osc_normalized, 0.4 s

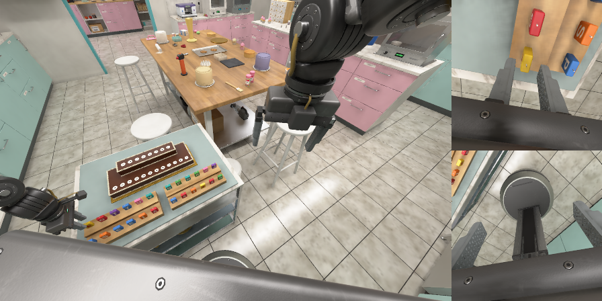R 377 -86 499, 0 0 -100, 0 -100 0, 110. L 213 602 107, 0 0 -100, -79 -62 0, 29. Camera 126 11 751, 64 9 -77, 13 -99 0

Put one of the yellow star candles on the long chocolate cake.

[0.000, 0.000, 0.000, 0.000, 0.000, 0.000, -1.00, 0.007, -0.002, -0.158, 0.000, 0.000, 0.000, 0.48]
